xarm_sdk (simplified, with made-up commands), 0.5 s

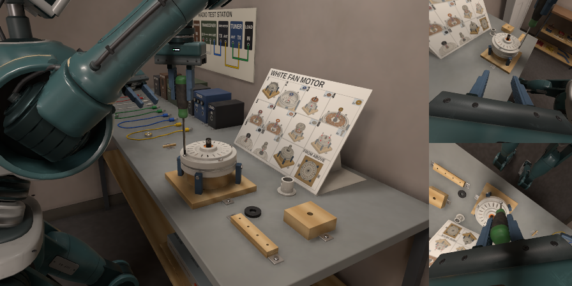R 340 -18 263, 0 0 -100, -73 69 0, 29. L 325 230 194, 33 -77 -55, -92 -40 1, 48. Base. Camera 50 -731 436, 44 82 -36, 88 -47 0
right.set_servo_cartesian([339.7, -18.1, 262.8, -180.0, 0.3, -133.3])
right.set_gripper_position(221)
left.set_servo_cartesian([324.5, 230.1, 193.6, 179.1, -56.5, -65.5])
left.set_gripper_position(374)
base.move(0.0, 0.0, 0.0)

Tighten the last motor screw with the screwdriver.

right.set_servo_cartesian([338.2, -16.4, 260.7, -179.8, 0.1, -201.1])
right.set_gripper_position(10)
left.set_servo_cartesian([324.7, 230.2, 193.5, 179.0, -56.5, -65.5])
base.move(0.0, 0.2, 0.0)
